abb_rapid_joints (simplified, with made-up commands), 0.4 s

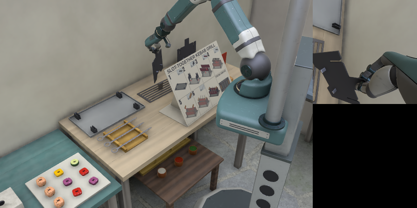R joints 23 38 97 4 -54, 647 -265 239, 4 -54 -84, 94 30 -15, 0, tips 17 39 124, 23 52 126, 4 50 125. Torso joints 718. Base. Camera -146 1130 1042, 40 -70 -59, -88 -48 -2
MoveAbsJ [22.6,38.3,97.1,4.0,-53.6], v10, fine, tool0;
g_MoveTo 0.0;
Set_thumb [17.3,39.2,124.1];
Set_index [22.6,51.9,125.9];
Set_middle [4.3,50.5,125.3];
Set_torso [718.4];
Set_base [0.0,0.0,0.0];

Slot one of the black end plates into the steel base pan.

MoveAbsJ [11.8,38.7,96.5,6.2,-55.5], v300, fine, tool0;
Set_thumb [17.1,63.3,113.1];
Set_index [19.0,33.5,117.7];
Set_middle [4.3,43.5,121.3];
